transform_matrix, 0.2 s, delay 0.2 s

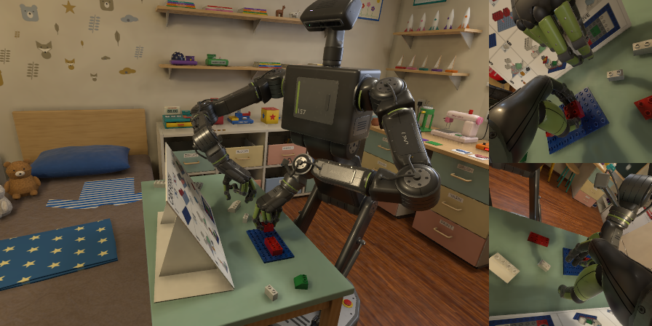R 381 -68 108, 0 0 -100, -64 77 0, 46, tips 15 16 124, 24 77 125, 6 77 125, -10 40 66, -21 39 59. L 357 46 50, -2 -1 -100, -89 45 1, 26, tips 15 -26 124, 23 -66 125, 6 -66 125, -10 -42 56, -22 -41 51. Base. Camera 977 558 553, -66 -67 -35, -72 69 4
right matrix: -0.772 -0.636 0.001 0.381 -0.636 0.772 0.000 -0.068 -0.001 0.000 -1.000 0.108; gripper: 0.046; thumb: 0.015 0.016 0.124; index: 0.024 0.077 0.125; middle: 0.006 0.077 0.125; ring: -0.010 0.040 0.066; little: -0.021 0.039 0.059
left matrix: -0.453 -0.892 -0.017 0.357 -0.892 0.453 -0.006 0.046 0.013 0.013 -1.000 0.050; gripper: 0.026; thumb: 0.015 -0.026 0.124; index: 0.023 -0.066 0.125; middle: 0.006 -0.066 0.125; ring: -0.010 -0.042 0.056; little: -0.022 -0.041 0.051
base: 0.000 0.000 0.000

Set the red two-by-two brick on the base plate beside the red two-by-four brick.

right matrix: -0.772 -0.636 0.001 0.381 -0.636 0.772 0.000 -0.067 -0.001 0.000 -1.000 0.108; index: 0.024 0.078 0.125; ring: -0.010 0.041 0.065; little: -0.021 0.039 0.060
left matrix: -0.453 -0.891 -0.020 0.357 -0.891 0.453 -0.007 0.046 0.015 0.014 -1.000 0.040; gripper: 0.011; thumb: 0.018 -0.054 0.114; index: 0.022 -0.053 0.121; middle: 0.005 -0.053 0.120; ring: -0.011 -0.042 0.056; little: -0.021 -0.041 0.052
